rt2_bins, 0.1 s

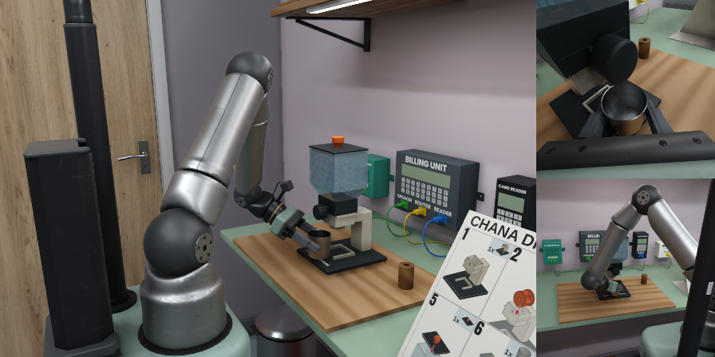R 439 217 68, 60 -61 -51, -71 -70 1, 57. Camera -105 -712 505, 39 89 -24, 91 -41 -3

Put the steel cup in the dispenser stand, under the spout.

0 136 128 128 128 128 128 133
